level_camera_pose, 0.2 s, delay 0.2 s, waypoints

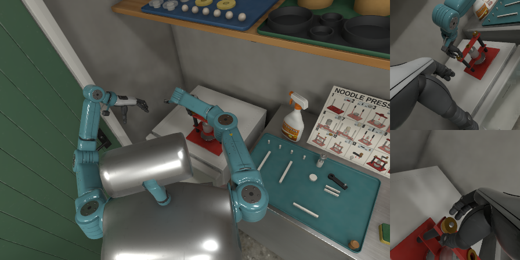R -141 849 864, 0 100 0, 42 0 91, 41, tips 15 18 124, 24 75 126, 6 75 125. L -397 715 732, 0 100 0, -84 0 -54, 96, tips 15 12 123, 21 -106 124, 4 -106 125. Base. Camera 986, -12 76 64, 99 15 0
R465712466500600500542500591041t500500500i500500500m500500500 L401679433500600500416500446096t500500500i500500500m500500500 B500500500

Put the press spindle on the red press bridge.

R465707466500600500542500591042 L401679433501600500417500445096
